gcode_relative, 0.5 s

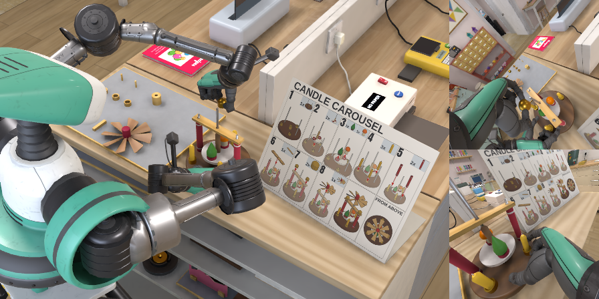R 488 58 32, 58 48 -66, 64 -76 1, 52, tips 19 1 124, 18 92 125, 6 44 74, -10 40 66, -21 39 60. L 526 71 237, 0 0 -100, -6 -100 0, 10, tips 16 -29 107, 19 -63 109, 6 -45 63, -11 -43 56, -22 -42 51. Base. Camera -289 -935 1277, 47 57 -68, 77 -64 -1

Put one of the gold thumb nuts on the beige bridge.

T1 G91 G1 X-0.4 Y0.0 Z-0.5
T1 M100 (thumb) -3.5 0.7 -0.8
T1 M100 (index) -1.9 0.0 0.4
T2 G91 G1 X12.3 Y-25.5 Z-57.3 A-0.1 B-0.1 C3.2 S0.0
